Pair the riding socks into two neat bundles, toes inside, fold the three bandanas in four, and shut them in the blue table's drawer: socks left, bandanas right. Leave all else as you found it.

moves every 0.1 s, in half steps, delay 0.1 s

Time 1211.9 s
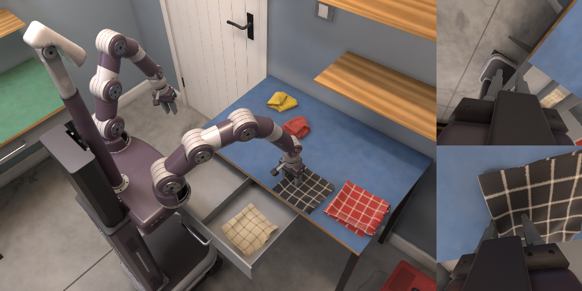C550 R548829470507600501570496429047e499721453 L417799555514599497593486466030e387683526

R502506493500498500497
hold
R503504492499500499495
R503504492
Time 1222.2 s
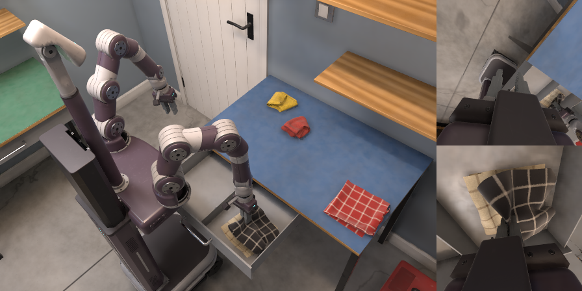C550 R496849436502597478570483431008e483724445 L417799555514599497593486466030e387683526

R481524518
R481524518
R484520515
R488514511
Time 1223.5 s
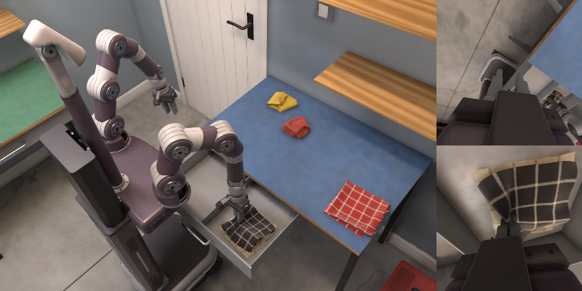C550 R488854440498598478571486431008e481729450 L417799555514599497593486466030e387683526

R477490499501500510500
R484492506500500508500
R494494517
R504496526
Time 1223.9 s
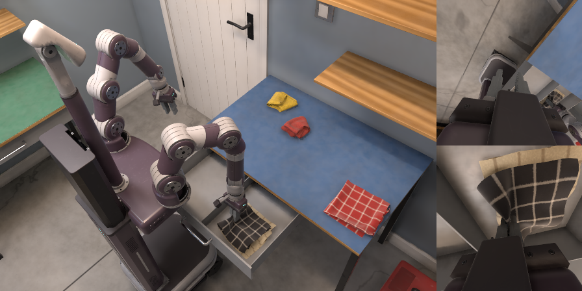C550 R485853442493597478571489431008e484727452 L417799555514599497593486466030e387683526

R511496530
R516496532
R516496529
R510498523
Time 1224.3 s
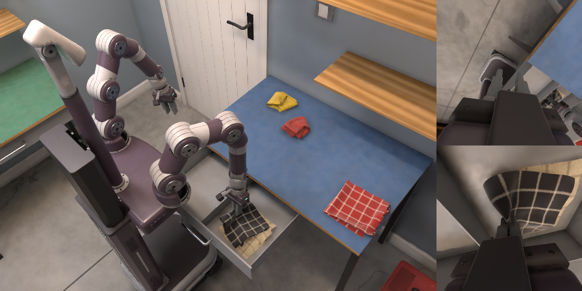C550 R488852449493597478571489431008e487727458 L417799555514599497593486466030e387683526

R502500514
R493502504
R486506494
R481508488
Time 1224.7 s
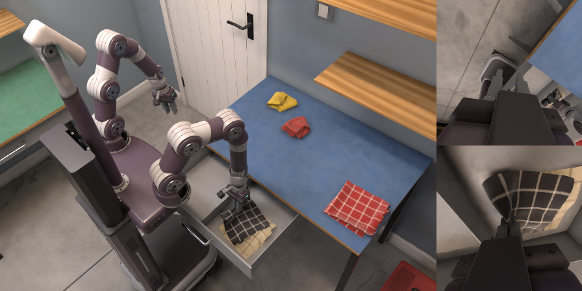C550 R487853450493597478571489431008e486728460 L417799555514599497593486466030e387683526

R484508488
R486506491
R492502494
hold
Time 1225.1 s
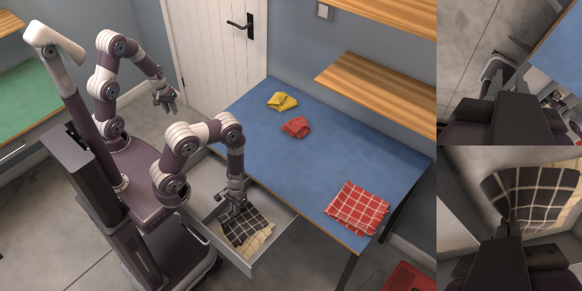C550 R484854448493597478571490431008e484729458 L417799555514599497593486466030e387683526

hold
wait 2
R500506497
R502512496
R503512494
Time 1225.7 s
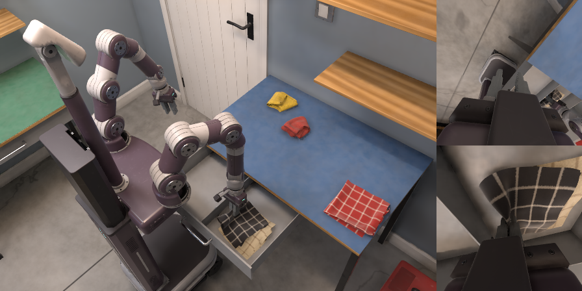C550 R485856448493597478571490431008e485730458 L417799555514599497593486466030e387683526

R506508492500502500500
R510504488
R512500486
R513500485
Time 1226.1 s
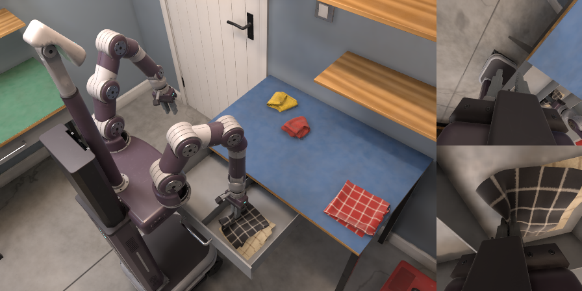C550 R486857446492597478571490430008e487732456 L417799555514599497593486466030e387683526

R513500485
R512498486
R508498490
R503498494
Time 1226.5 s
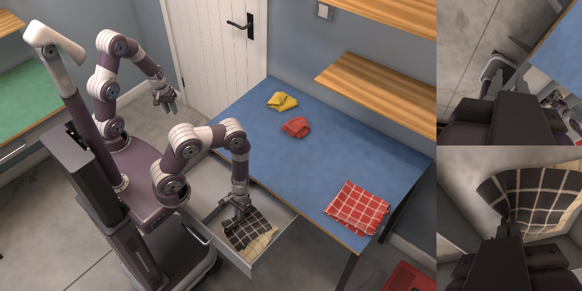C550 R489857443492597478571490430008e488732453 L417799555514599497593486466030e387683526

hold
hold
hold
R499502499
R499504499500500500508
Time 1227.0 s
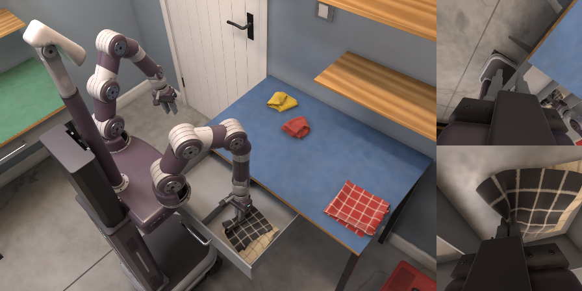C550 R490857443493597478571490430008e489732453 L417799555514599497593486466030e387683526

R497502503
R494498505500500500508
R493496507
R493498507500500500508
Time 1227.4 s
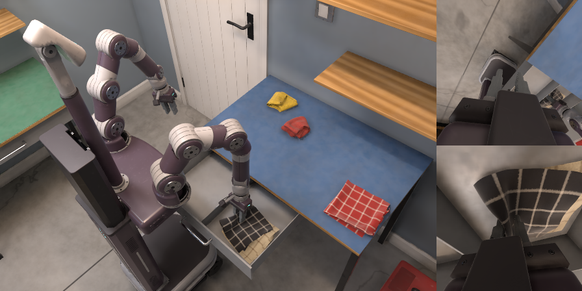C550 R489858443492597478571490430024e488732454 L417799555514599497593486466030e387683526

R491498505
R493498504500500500508
R493498504
R491498505500500500508
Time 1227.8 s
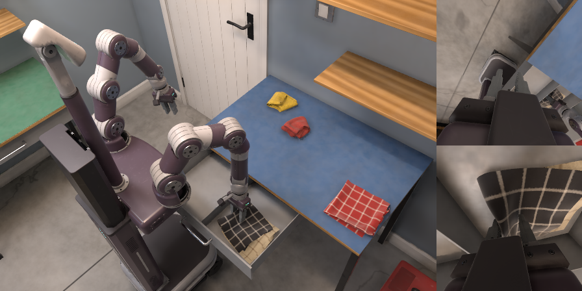C550 R488858445492597478571489430040e487732455 L417799555514599497593486466030e387683526

R493498507
R493498507500500500507
R491498505
R493496504
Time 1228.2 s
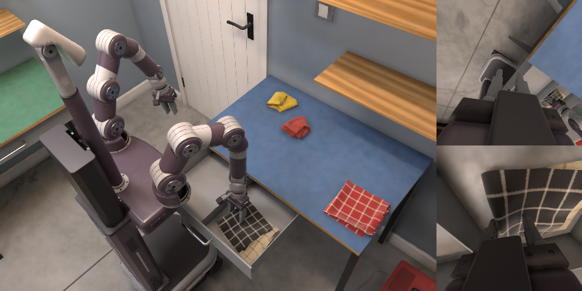C550 R486857446492597477571489430055e486732457 L417799555514599497593486466030e387683526

R496492504
R499486501
R499478499
R499468499
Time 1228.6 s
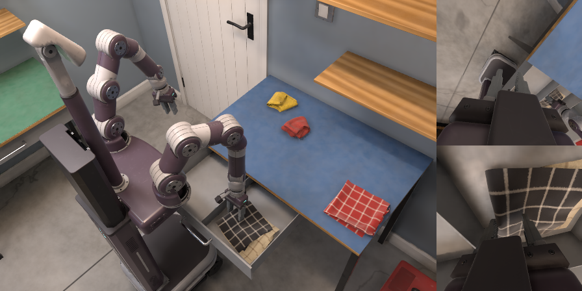C550 R486855447493597478571489430055e485729457 L417799555514599497593486466030e387683526

R500456500
R499446499
R497438497
R497434497e497436497 Le499500499
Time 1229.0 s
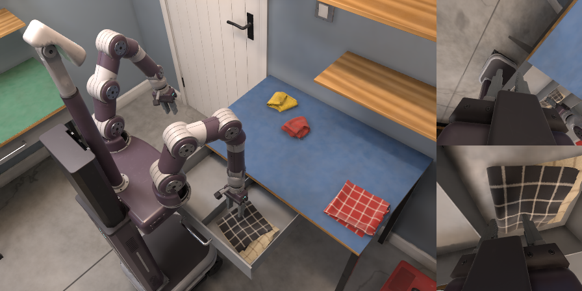C550 R486845447493597478571489430055e483718456 L417799555514599497593486466030e387683526

R499432499501500501500
R497438500
R497462500
R499486499
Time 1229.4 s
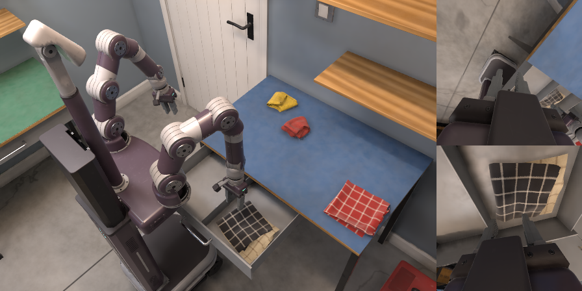C550 R486831447493597479571490430055e481706455 L417799555514599497593486466030e387683526

hold
hold
R506480503501500499505
R515458508504500496500
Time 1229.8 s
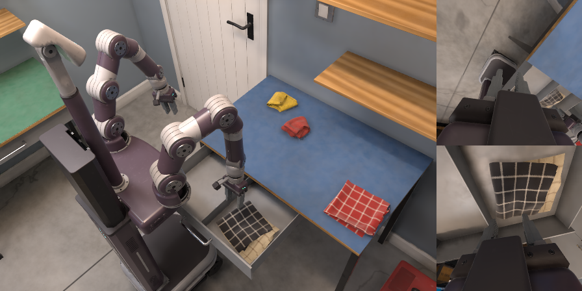C550 R486831447492597478571490430058e481704455 L417799555514599497593486466030e387683526

R523442514507500493500
R530432518509500492504
R537436523509500492500
R541450527510500493500
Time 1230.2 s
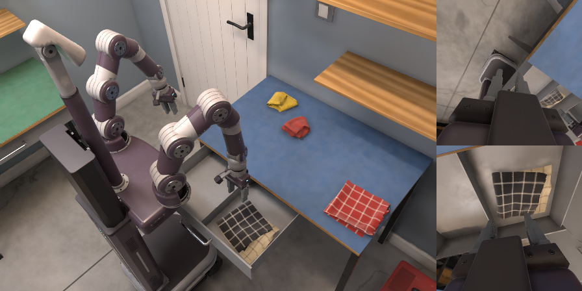C550 R492818451498599484571490430064e475693451 L417799555514599497593486466030e387683526

R542468532509498495500
R544482533507498493500
R544490536506500495500
R546492539507500496500
